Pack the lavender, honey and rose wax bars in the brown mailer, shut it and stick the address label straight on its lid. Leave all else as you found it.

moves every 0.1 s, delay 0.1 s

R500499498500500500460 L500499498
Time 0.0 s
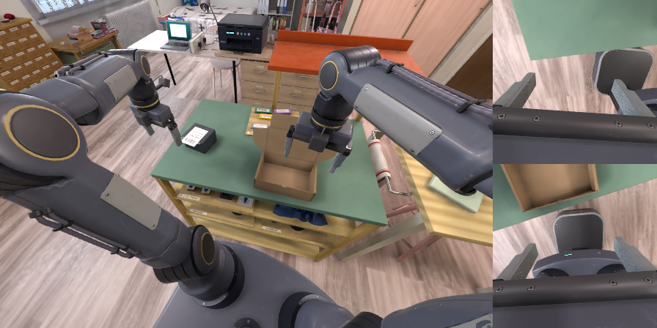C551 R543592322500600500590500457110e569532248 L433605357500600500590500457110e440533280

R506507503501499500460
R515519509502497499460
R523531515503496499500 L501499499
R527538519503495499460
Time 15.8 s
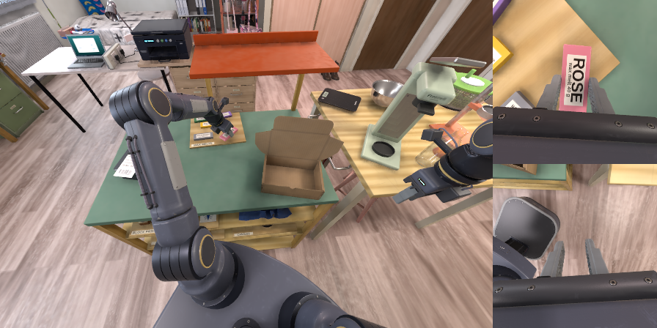C551 R605606303499600508598500522030e585534224 L480650409525589538581501442039e447550323

L510487446497492502500
L511482448497493502500
L512479450497493502500
L514476451497492502500
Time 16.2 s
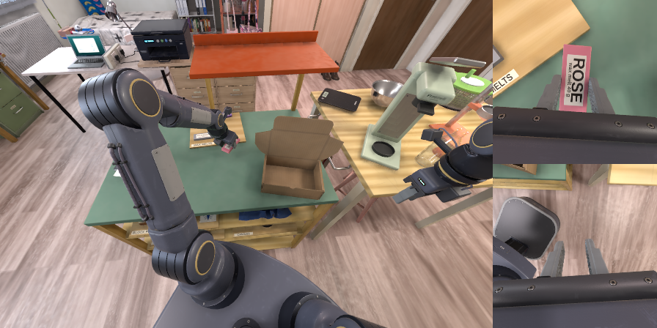C551 R605606303499600508598500522030e585534224 L485644386519591537587502451039e451539307

L517476453496492502500
L522477454496493501500
L526478456497493501500
L531480460498492501500
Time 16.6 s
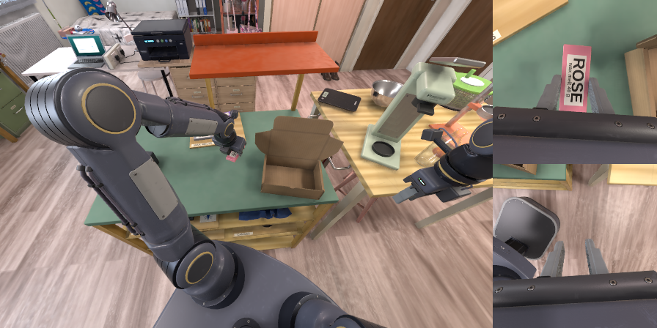C551 R605606303499600508598500522030e585534224 L492636369514592535592501460039e450534295

L537483465499492501500
L544487473500492500500
L549492482501491499500
L552500493501491499500
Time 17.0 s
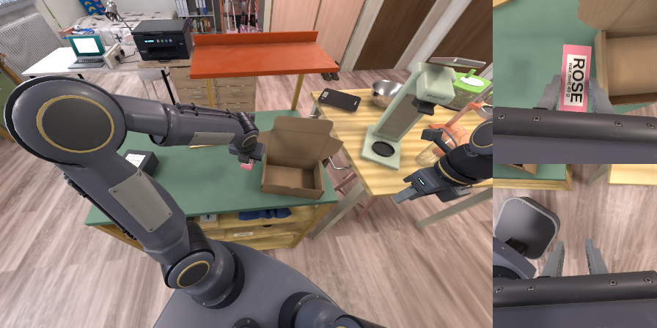C551 R605606303499600508598500522030e585534224 L507629354509593536596502471039e451533291

L550508501502492499500
L543518504503494498500
L530527504502496498500
L518536503501497499500
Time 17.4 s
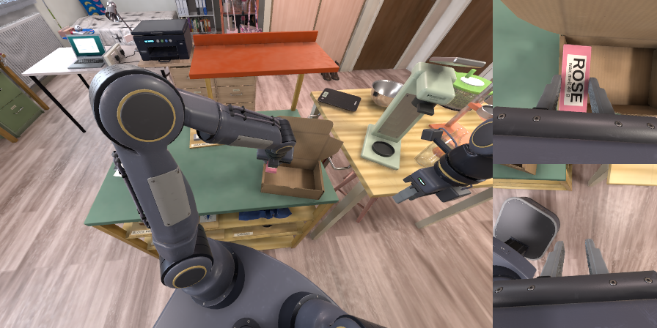C551 R605607303499600508598500522030e585534224 L528632353506592539599501483039e469533298

L510542502501498499500
L504539500e530511512
L500533499
L499524499
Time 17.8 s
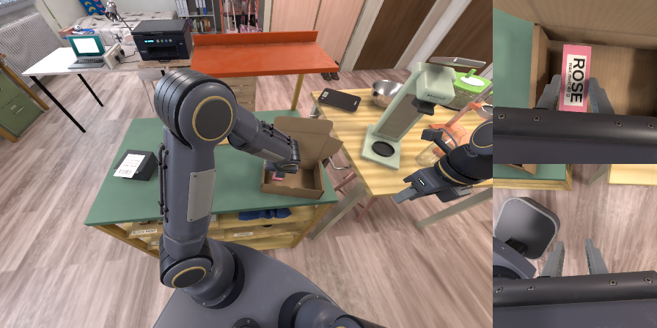C551 R605607303499600508598500522030e585534224 L533649355506591540599500486039e485538303

L499516499
L499511499
L499508500500500500510
L499504500500500500508
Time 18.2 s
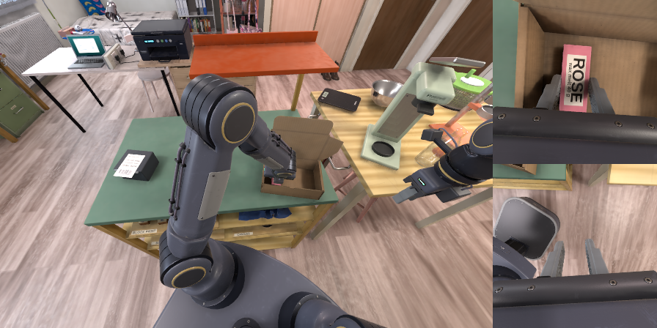C551 R605607303499600508598500522030e585534224 L534658355506591540599500486039e492541305

L499501500
hold
hold
L499501499
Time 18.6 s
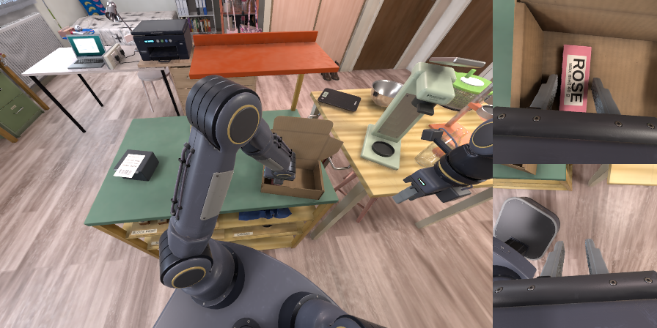C551 R605607303499600508598500522030e585534224 L534659355506591540599500486049e493541305

L499503499
L499503500
hold
hold
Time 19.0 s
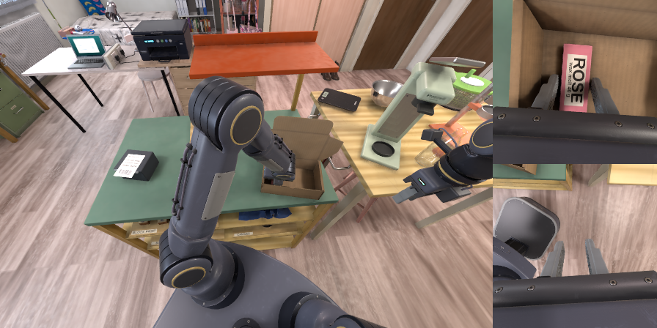C551 R605607303499600508598500522030e585534224 L534660355506591540599500486047e494542305

hold
L499482499
L498465499
L493457500
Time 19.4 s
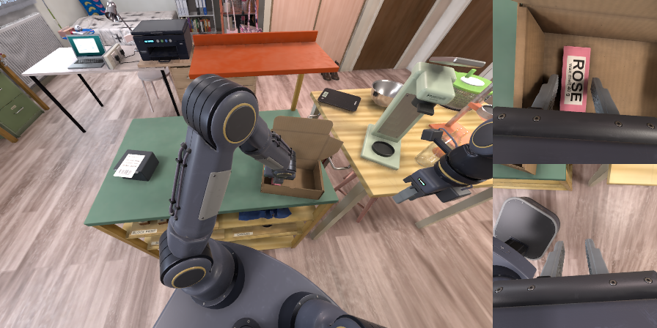C551 R605607303498600508598500522030e585534224 L533653355506591540599500486047e487539304

L487458502500499501540
L477465505501499501540
L467474507501498501540
L457484510501498501540
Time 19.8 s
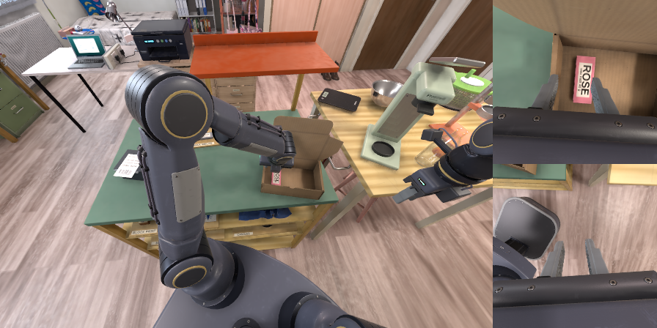C551 R605607303498600508598500522030e585534224 L524638357504591541599501487059e471534300

L451491512501498502540
L447497516502497502537
L449501519502497502500
L451505523503497502500
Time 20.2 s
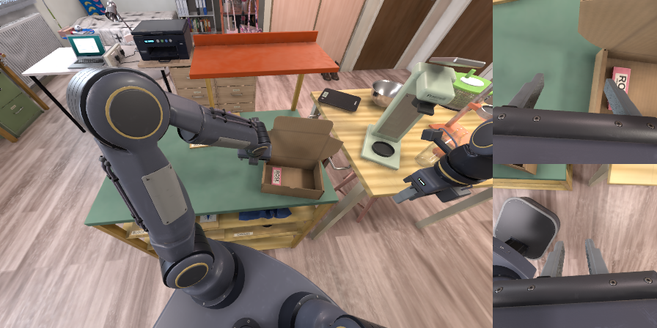C551 R605607303499600508598500522030e585534224 L506636362501590543599503490087e461533297

L454508526503496502500
L457511530503496501500
L461513534504496501500
L465514537505496502500
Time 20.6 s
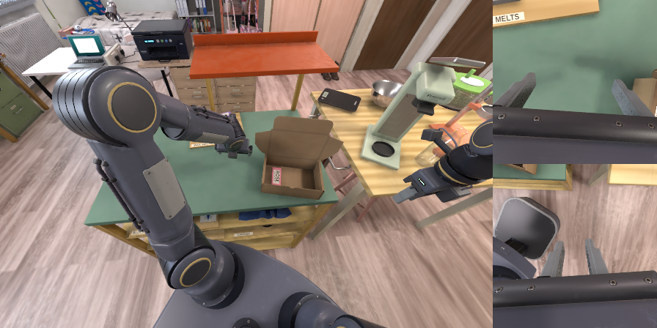C551 R605607303499600508598500522030e585534224 L487640374497589546600505496110e457534299

L468514540506495502500
L471514542506495501500
L473513545506495500500
L474510546505496500500
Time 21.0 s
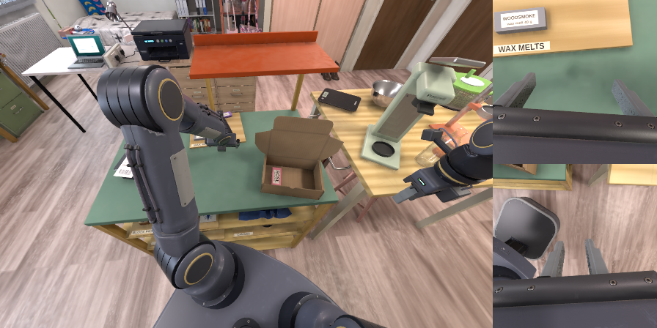C551 R605607303499600508598500522030e585534224 L474647392492585553600508503110e463538309

L476507546504496500500
L477504548502495499500
L478502548500495498500
L478498547499496497500
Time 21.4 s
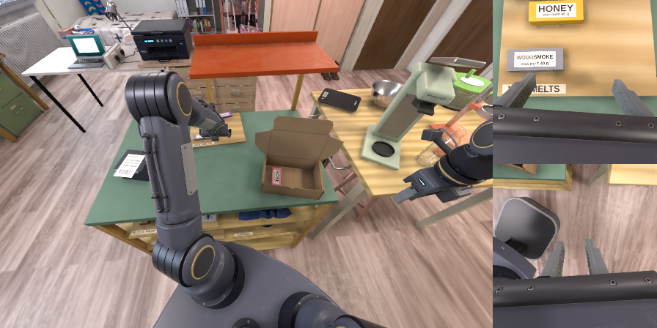C551 R605607303499600508598500522030e585534224 L462650415489583555599506511110e459549325

L480495545498496497500
L482494541497496497500
L484495538497497497500
L486496531497498497500
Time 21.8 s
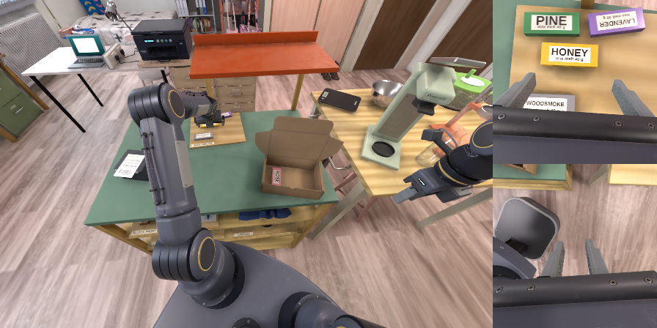C551 R605607303499600508598500522030e585534223 L454649433490586550599503516110e451561335

L489497525498498497500
L493502516499498498500
L497507508
L499506502
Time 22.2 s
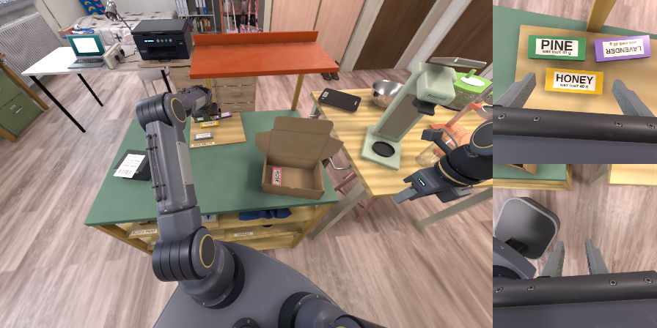C551 R605606303499600508598500522030e585534223 L451649440491587548598500518110e449568339

L500501500500500500500
hold
hold
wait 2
L500506499
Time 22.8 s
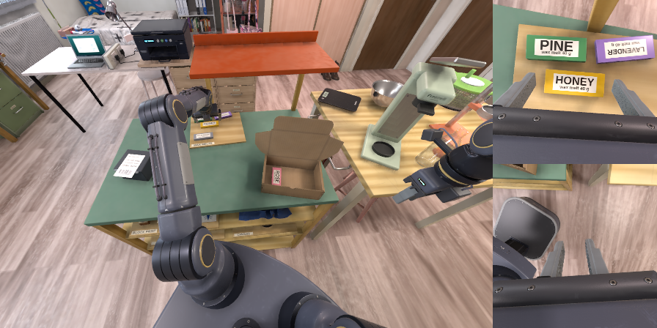C551 R605606303499600508598500522030e585534223 L450651441491588547598500518110e449569341

L500513500
L500516499
L500512499
L500507499
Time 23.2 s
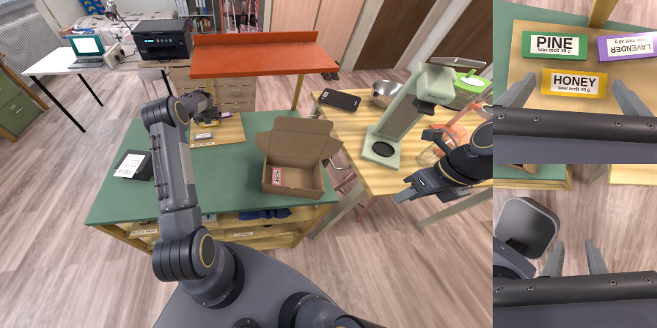C551 R605607303499600508598500522030e585534223 L451656441491588547598500518110e450572342

hold
hold
L500498499500500500480
hold
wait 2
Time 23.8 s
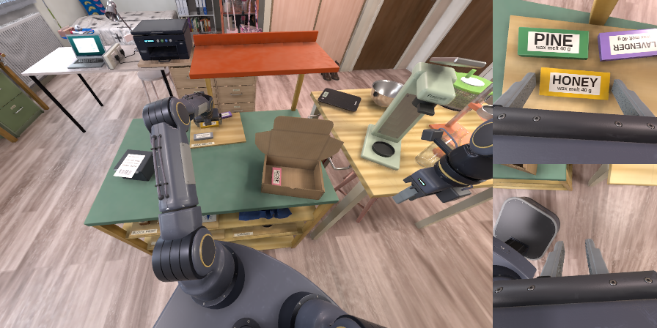C551 R605606303499600508598500522030e585534223 L451657441491588547598500518110e450572343

hold
hold
L500498499
L500494499
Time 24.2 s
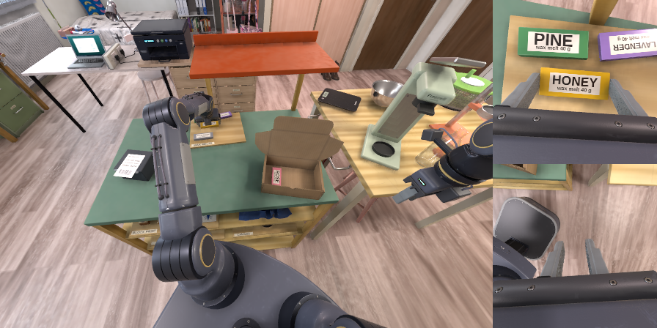C551 R605606303499600508598500522030e585534223 L451657441491588547598500518097e450572342

L500488499
L500481499
L500479499
L500485499
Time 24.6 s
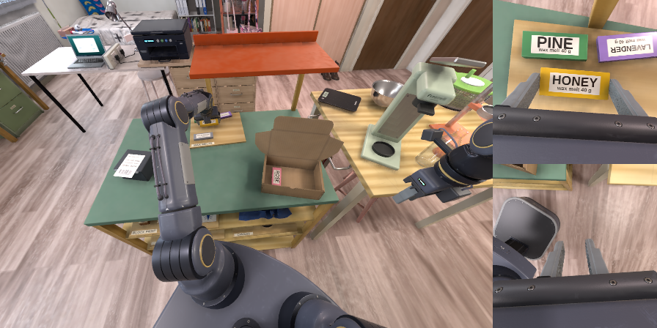C551 R605606303499600508598500522030e585534223 L450652441491588547598500518097e450570341

hold
hold
hold
L503495493502501500490
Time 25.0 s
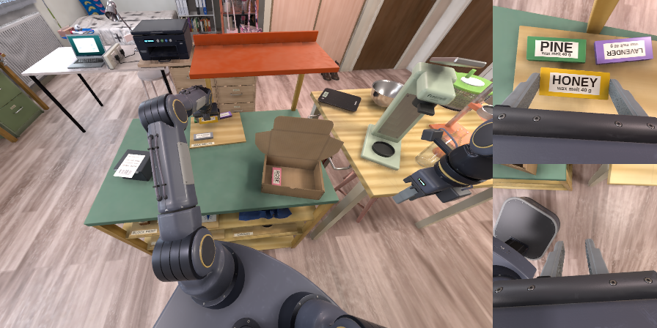C551 R605606303499600508598500522030e585534223 L450650441491588547598500518097e450569341

L507491484503501501500
L512492471504502502500e502472480
L517497459505502502500
L520500453505503502500
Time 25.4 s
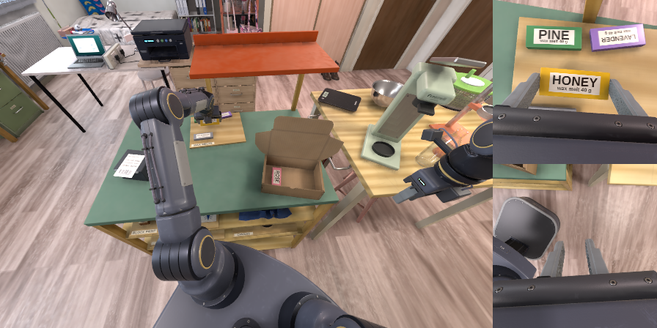C551 R605607303499600508598500522030e585534223 L454648433491585552599501516097e450562335

L522499451505503502500
L523497449504503502500
L522494449502503502500
L522491450500504502500
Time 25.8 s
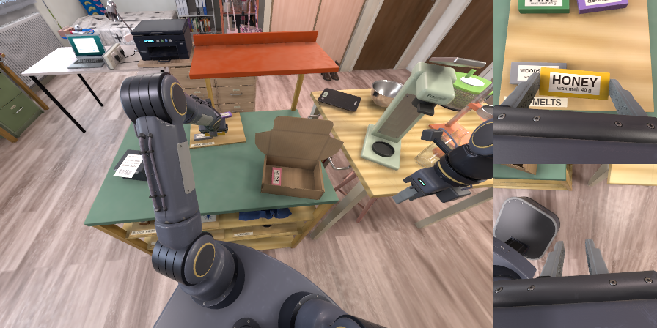C551 R605607303499600508598500522030e585534224 L464647412491581558599503512097e459548323

L522488451498503501500
L522484452497503501500
L523482454496503501500
L525481455495503501500
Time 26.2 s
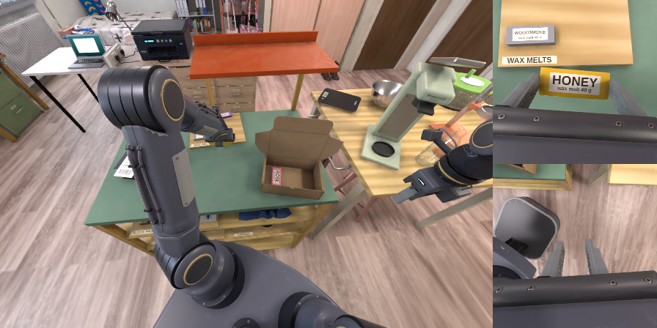C551 R605607303499600508598500522030e585534224 L473642392493582557600505507097e463538308

L528480456494504501500
L531480459494504500500
L535481461495504500500
L539484464496503500500
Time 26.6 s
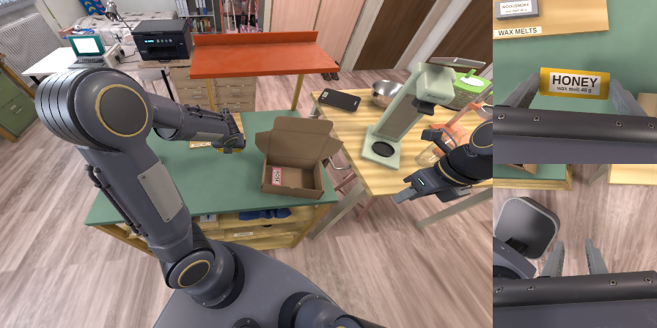C551 R605607303499600508598500522030e585534224 L488633373496586550600505500097e454533294

L543487467497503500500
L547490471498504500500
L549493475499504500500
L551497479499503499500
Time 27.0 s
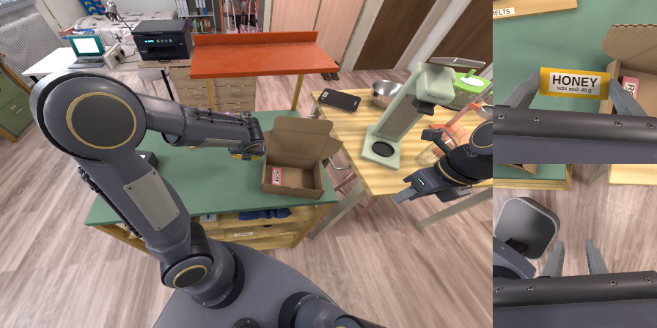C551 R605607303499600508598500522030e585534224 L507629360498588548600505495097e458532292

L553500482500503498500
L553503486500503498500
L552506488500503498500
L552509490500503498500
